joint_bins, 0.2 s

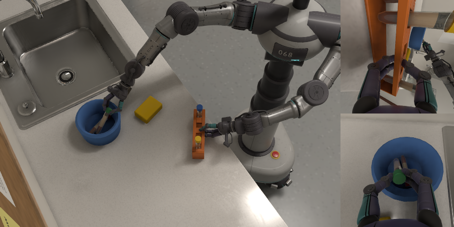R joints 130 45 -18 66 -135 7 -154, 421 -548 96, 66 -39 -65, -51 -86 0, 11, tips 0 -10 95, 8 12 96, -8 13 96. L joints 67 -15 99 43 114 28 -55, 395 -227 45, 16 -90 -40, 7 -40 91, 5, tips 0 11 96, 8 -5 96, -8 -5 96. Torso joints 363. Camera 1126 -137 1387, -49 -14 -86, -25 97 -1

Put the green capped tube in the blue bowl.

123 135 138 128 152 122 97 1 128 128 128 128 128 128 128 128 128 128 128 128 127 128 128 127 0 128 128 128 128 128 128 128 128 128 128
